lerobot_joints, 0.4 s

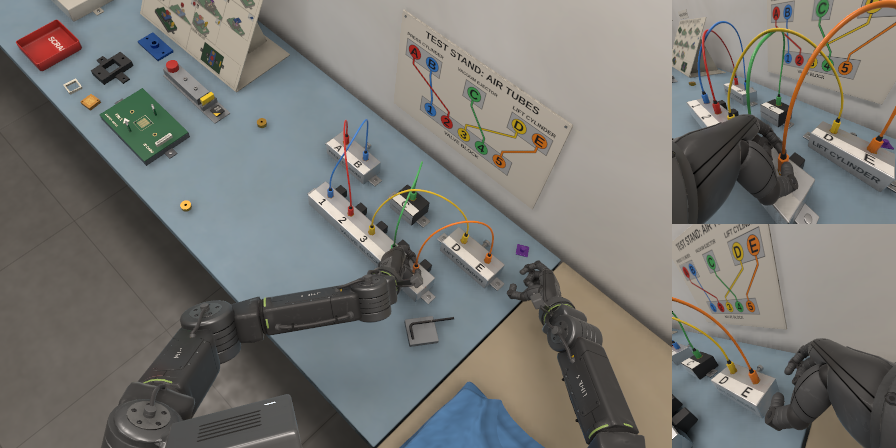R joints 70 41 -91 67 -69 14 -149, 687 -172 85, 15 75 -64, 98 -19 0, 17, tips 14 19 90, 14 59 91, 5 37 62, -8 34 55, -18 33 50. L joints 46 19 -64 86 2 -62 120, 639 15 59, 43 -54 -72, -78 -63 1, 5, tips 14 -27 90, 15 -51 92, 5 -38 53, -8 -36 47, -19 -35 43. Torso joints 716. Base. Camera 34 -106 1235, 46 23 -86, 44 -90 -1
{"right_j1.pos": 69.8, "right_j2.pos": 41.4, "right_j3.pos": -90.9, "right_j4.pos": 66.7, "right_j5.pos": -69.4, "right_j6.pos": 13.6, "right_j7.pos": -149.3, "right_grip.pos": 20, "right_thumb_x.pos": 14.3, "right_thumb_y.pos": 18.9, "right_thumb_z.pos": 90.2, "right_index_x.pos": 14.2, "right_index_y.pos": 59.2, "right_index_z.pos": 91.2, "right_middle_x.pos": 5.0, "right_middle_y.pos": 36.7, "right_middle_z.pos": 62.3, "right_ring_x.pos": -8.5, "right_ring_y.pos": 34.1, "right_ring_z.pos": 55.4, "right_little_x.pos": -18.0, "right_little_y.pos": 32.9, "right_little_z.pos": 50.1, "left_j1.pos": 46.2, "left_j2.pos": 18.7, "left_j3.pos": -63.5, "left_j4.pos": 85.5, "left_j5.pos": 2.1, "left_j6.pos": -62.5, "left_j7.pos": 120.1, "left_grip.pos": 6, "left_thumb_x.pos": 14.1, "left_thumb_y.pos": -27.3, "left_thumb_z.pos": 90.2, "left_index_x.pos": 15.4, "left_index_y.pos": -51.2, "left_index_z.pos": 91.8, "left_middle_x.pos": 5.4, "left_middle_y.pos": -37.7, "left_middle_z.pos": 52.6, "left_ring_x.pos": -8.4, "left_ring_y.pos": -36.1, "left_ring_z.pos": 47.0, "left_little_x.pos": -18.7, "left_little_y.pos": -35.5, "left_little_z.pos": 42.9, "t1.pos": 716.0, "forward.pos": 0.0, "left.pos": 0.0, "turn_left.pos": 0.0}

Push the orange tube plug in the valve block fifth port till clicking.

{"right_j1.pos": 69.6, "right_j2.pos": 41.3, "right_j3.pos": -90.7, "right_j4.pos": 66.6, "right_j5.pos": -69.3, "right_j6.pos": 13.6, "right_j7.pos": -149.6, "right_grip.pos": 21, "right_thumb_x.pos": 15.0, "right_thumb_y.pos": 18.1, "right_thumb_z.pos": 89.9, "right_index_x.pos": 14.5, "right_index_y.pos": 59.2, "right_index_z.pos": 91.1, "right_middle_x.pos": 4.9, "right_middle_y.pos": 36.6, "right_middle_z.pos": 62.1, "right_ring_x.pos": -8.4, "right_ring_y.pos": 34.2, "right_ring_z.pos": 54.9, "right_little_x.pos": -17.8, "right_little_y.pos": 32.9, "right_little_z.pos": 49.9, "left_j1.pos": 48.0, "left_j2.pos": 19.2, "left_j3.pos": -64.3, "left_j4.pos": 86.8, "left_j5.pos": 3.6, "left_j6.pos": -64.6, "left_j7.pos": 119.7, "left_grip.pos": 12, "left_thumb_x.pos": 14.1, "left_thumb_y.pos": -24.0, "left_thumb_z.pos": 90.1, "left_index_x.pos": 15.4, "left_index_y.pos": -54.2, "left_index_z.pos": 91.8, "left_middle_x.pos": 5.5, "left_middle_y.pos": -37.2, "left_middle_z.pos": 57.1, "left_ring_x.pos": -8.4, "left_ring_y.pos": -33.6, "left_ring_z.pos": 49.5, "left_little_x.pos": -18.2, "left_little_y.pos": -34.0, "left_little_z.pos": 44.9, "t1.pos": 717.0, "forward.pos": -0.1, "left.pos": 0.3, "turn_left.pos": 0.0}
